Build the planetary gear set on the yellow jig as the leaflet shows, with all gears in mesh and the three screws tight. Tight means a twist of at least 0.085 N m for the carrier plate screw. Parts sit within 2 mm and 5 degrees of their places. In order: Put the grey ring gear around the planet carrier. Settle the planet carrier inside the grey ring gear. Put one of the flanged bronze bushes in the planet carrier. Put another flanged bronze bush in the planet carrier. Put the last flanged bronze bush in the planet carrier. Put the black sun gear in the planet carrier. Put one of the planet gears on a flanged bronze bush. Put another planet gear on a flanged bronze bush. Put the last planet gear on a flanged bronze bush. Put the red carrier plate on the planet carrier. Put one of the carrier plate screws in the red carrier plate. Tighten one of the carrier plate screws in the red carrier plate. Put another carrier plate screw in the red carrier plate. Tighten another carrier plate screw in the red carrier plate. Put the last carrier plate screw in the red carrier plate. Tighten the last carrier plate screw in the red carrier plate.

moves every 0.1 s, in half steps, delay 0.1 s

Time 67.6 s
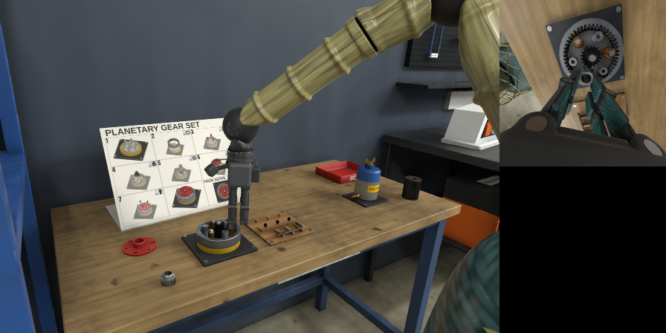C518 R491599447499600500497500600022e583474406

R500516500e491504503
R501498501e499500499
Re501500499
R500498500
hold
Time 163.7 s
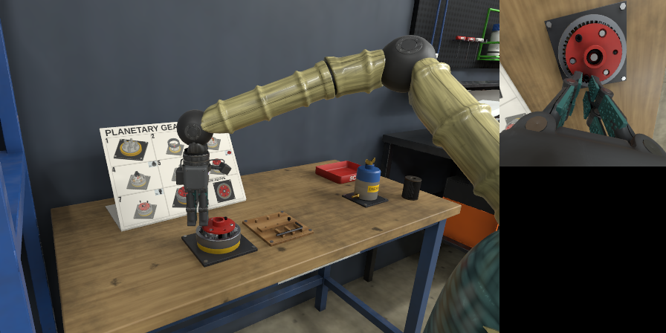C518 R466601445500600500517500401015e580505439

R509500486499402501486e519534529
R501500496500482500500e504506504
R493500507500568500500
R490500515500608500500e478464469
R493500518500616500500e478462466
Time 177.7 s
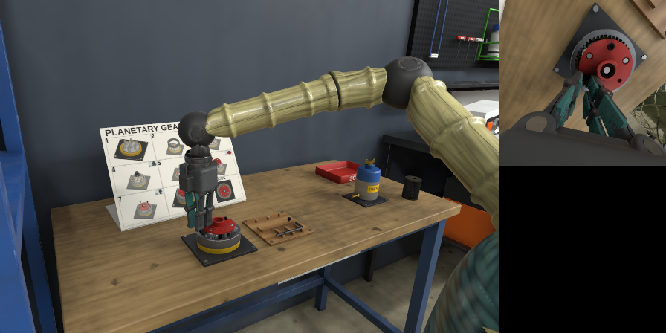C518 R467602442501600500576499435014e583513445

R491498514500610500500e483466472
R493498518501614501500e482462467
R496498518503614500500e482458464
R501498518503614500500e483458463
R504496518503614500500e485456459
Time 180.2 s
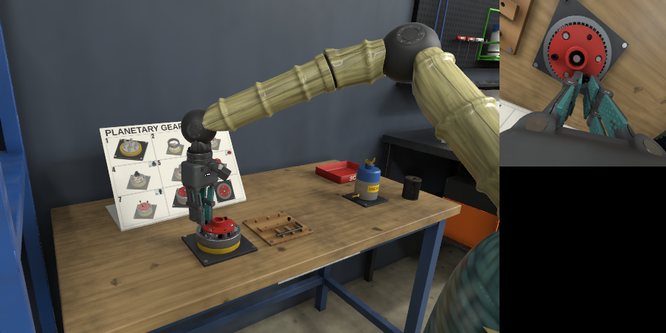C518 R467601449500600499435500424014e578499433

R496500482500386500500e514542537
R497500480500384500500e515542536
R502500482500386500500e517540534
R507502482499388499500e517538531
R509502483499390499486e518536530
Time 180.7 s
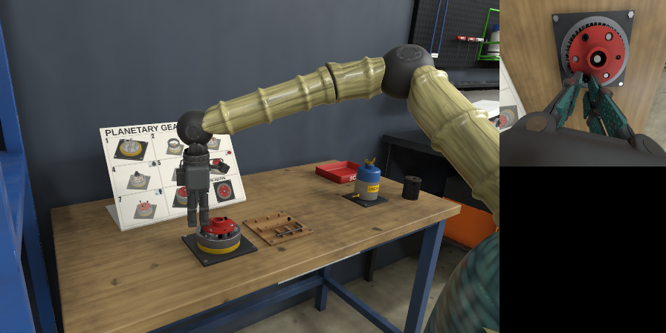C518 R466601444501600500542500409014e582512444

R503500492500450500500e508516514
R496500504500538500500e494488491
R491498514500594500500
R493498518500612500500e483462469
R496498518503614500500e485462467
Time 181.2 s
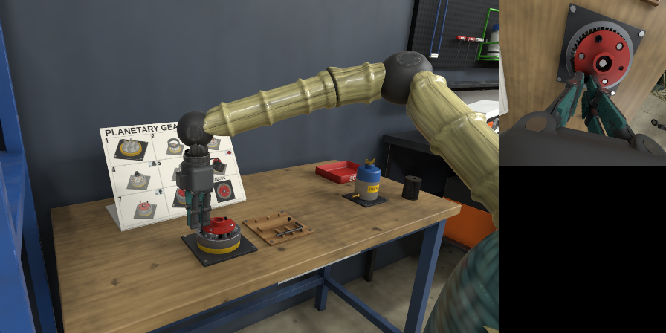C518 R466602444501600499542499409009e582510443

R501498518503614500500e485460464
R504498518503614500500e485456459
R508498517501614499500e484454457
R506498509501560499510e490474476
R497498494501468499505e501510507
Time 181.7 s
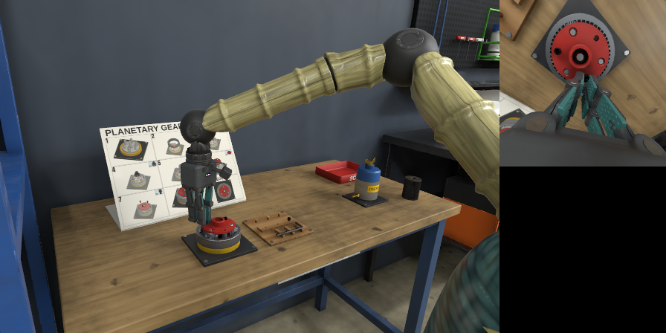C518 R467602449500600499434499425010e578499433

R493498487501406499500
R495500483501388499500e512542538
R496500479500386500500e516542540
R500502480500386500500e517540534
R507500482500386500500e518538533
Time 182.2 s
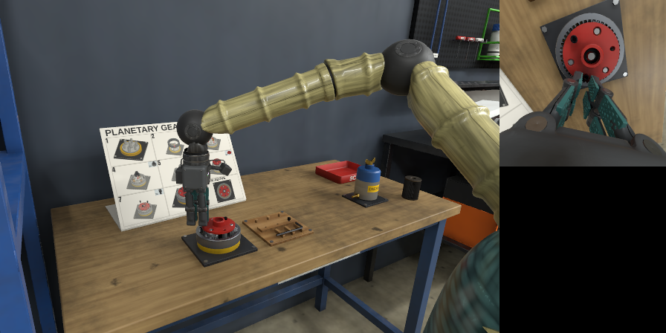C518 R466601446501600500506500400014e580507441

R510500485499390499500e519538531
R506500492499434499486
R497502503500520500500
R490498510501584501500e486472477
R490498515501610501500e483466472
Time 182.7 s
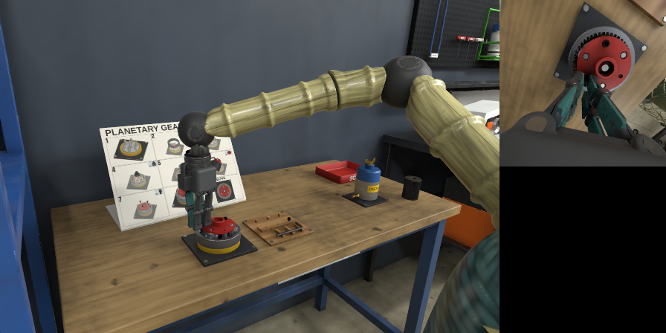C518 R467602443501600500563499422009e583513445

R493498518500616500500e482460467
R498496518501616501500e483456463
R501496518503614500500e486456460
R507496518503614500500e484456457
R506496511501578499510e489468469
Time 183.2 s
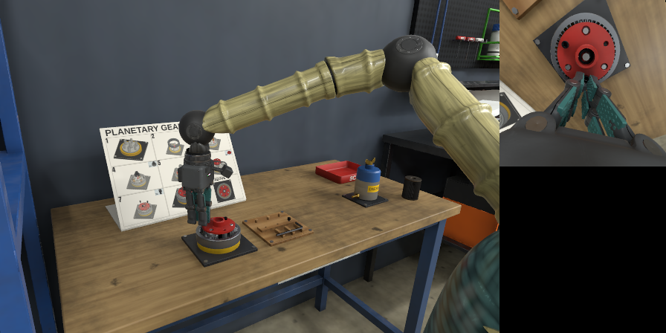C518 R466602448500600499462499408009e579503437

R497496500501490499505e497500500
R492496489501416499500
R495502483501388499500e511540537
R496502482500386500500e515544538
R500500480500386500500e517542534
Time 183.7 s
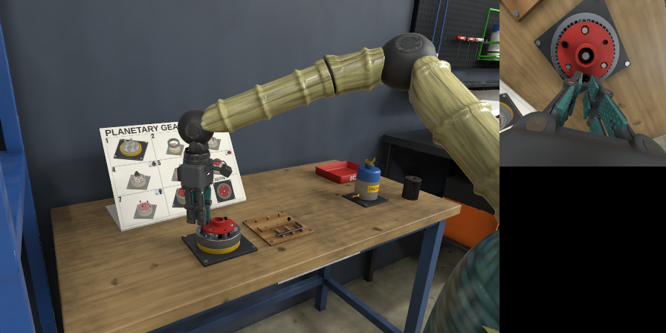C518 R466601447501600500480500402014e579504438

R506500480500386500500e518538533
R509500483497388500500e519538531
R507500490497418500486e514528523
R500502500500502500500
R491498508501578501500e486474480
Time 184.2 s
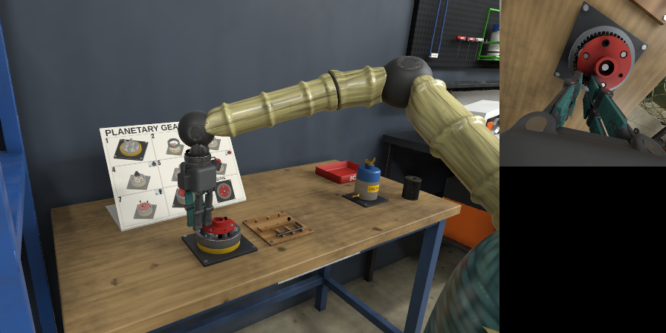C518 R467602443501600500571499430013e584514447

R489498514503608500500e483466472
R493498518501614499500e481462466
R497498520503616500500e482458464
R501498518503616500500e485456462
R504496518503616500500e485454459
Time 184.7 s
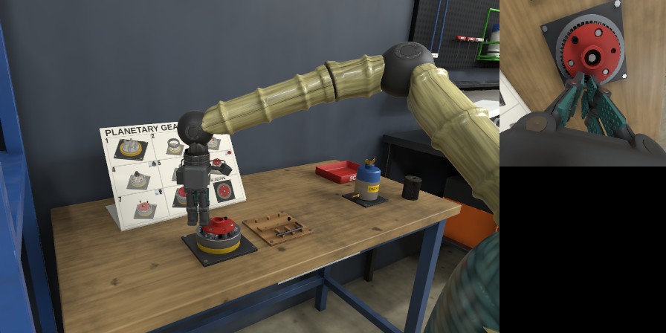C518 R466602447501600499487499401009e580506440

R507496516503604500500e486458460
R504496510503562500500
hold
hold
R497496500501492499510
